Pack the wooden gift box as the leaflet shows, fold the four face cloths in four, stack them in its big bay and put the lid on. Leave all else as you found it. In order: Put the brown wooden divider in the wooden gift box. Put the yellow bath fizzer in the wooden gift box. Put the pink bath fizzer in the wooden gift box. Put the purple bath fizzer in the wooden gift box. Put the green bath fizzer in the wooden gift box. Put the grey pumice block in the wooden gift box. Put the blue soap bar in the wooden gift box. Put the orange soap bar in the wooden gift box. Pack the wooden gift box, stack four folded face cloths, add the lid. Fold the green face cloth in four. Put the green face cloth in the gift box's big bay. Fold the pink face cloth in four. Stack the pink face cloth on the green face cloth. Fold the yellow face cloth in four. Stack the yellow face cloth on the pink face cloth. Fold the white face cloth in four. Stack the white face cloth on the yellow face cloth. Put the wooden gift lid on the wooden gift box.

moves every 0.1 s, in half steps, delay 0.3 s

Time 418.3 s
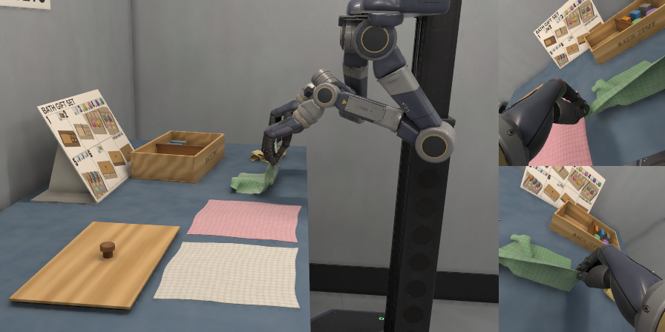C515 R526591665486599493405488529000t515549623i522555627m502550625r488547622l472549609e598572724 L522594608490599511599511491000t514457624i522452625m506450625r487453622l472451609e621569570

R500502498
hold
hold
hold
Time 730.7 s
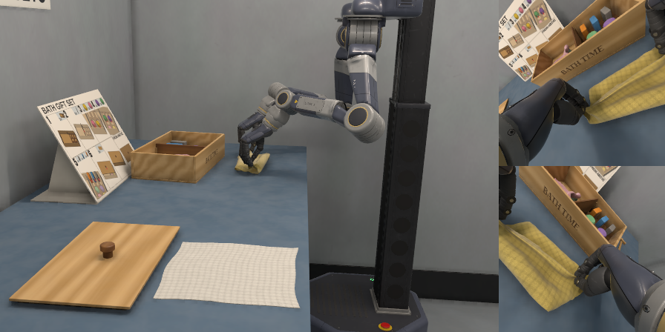C515 R501611723500600497401499486000t515535624i521549625m507546625r488547622l472549610e593583767 L505611673500600504600500497000t514448619i521445626m503446625r487452621l472450609e584567611

Lm501511495
Li494518492
Lt503481489
Lr500501500
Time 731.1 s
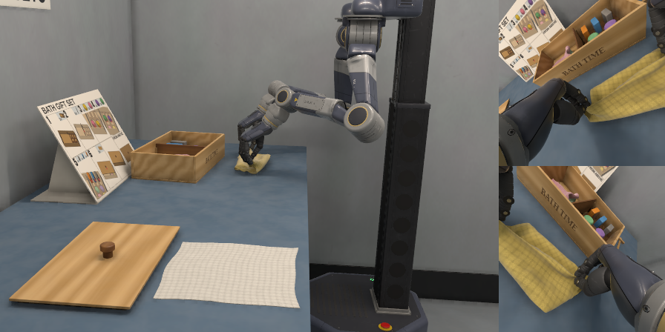C515 R501610723500600496401500487000t515535624i521549625m507546625r488547622l472549610e592583767 L505610673500600504600500497000t516448619i526447626m504445625r487452621l472450609e583566610

Li499520490
Li500521490
Ll500501500
R501496502500502500500 L500496498
R505486503500504502500 L500486500500500502500
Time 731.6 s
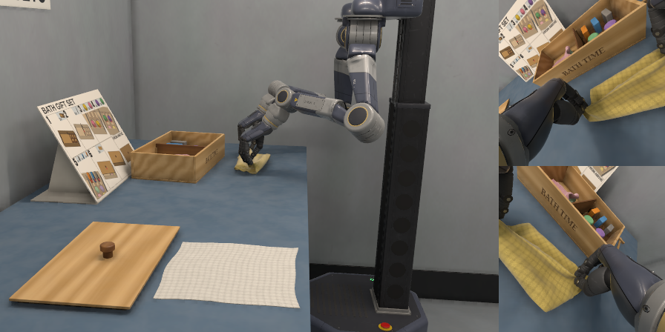C515 R501610723500600496401500487000t515535624i521549625m507546625r488547622l472549610e592583767 L505610673500600504600500497000t514447619i521444626m503444626r487453621l472450609e583566611

R510474502499508504500 L500474500501502504500
R514464503499512506500 L499462498500504506500
R517456504500514508500 L499454498500504506500
R517454506500516508500 L498452500502504509500
R515454506498516508500 L498452500502504509500
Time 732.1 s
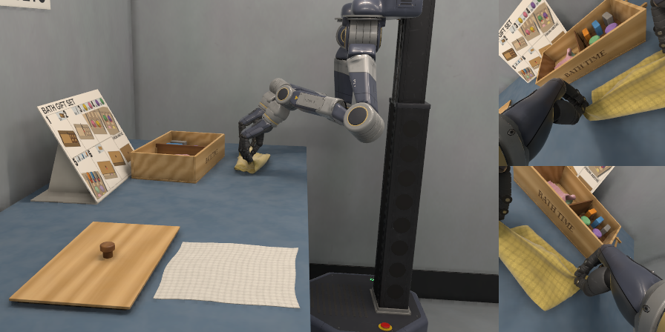C515 R502607724499600496400498491000t515535624i521549625m507546625r488547622l472549610e592583767 L504607673498600504600502496000t515447619i522444626m503444626r487453621l473451609e583566610

R515454506498514508500 L497450497502504509500
R511450507500510508500 L498448500502502509500
R506446508502506509500 L498444501499500510500
R501442511501504511500e473498510 L497442503499500512500
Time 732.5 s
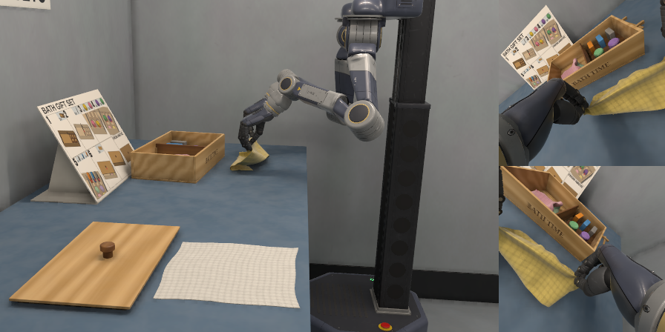C515 R505596725492600495400492502000t515535624i521549625m507546625r488547622l472549610e594583766 L504596673493600505599508493000t515447619i522444626m504444627r487453621l473451609e583564608

R499442512501502511500 L497440503501500513500
R497440512501500511500 L497440503501500513500
R498440510503500513500 L495440503501500513500
R497442512503500513500 L495440503501500513500
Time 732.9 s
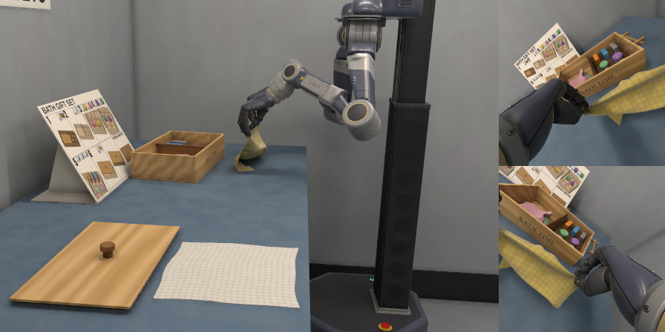C515 R506584726484599495402484508000t515535624i521549625m507546625r488547622l472549610e590583767 L503584673485599506599515492000t515447619i522444626m504444627r487453621l473451609e580564608

R495442511501500511500 L495442503499500512500
R493444511501500511500 L493446504499498512500e463490501
R489450510501500511500 L489450503499498510500
R487454509501500511500 L487452501499500510500
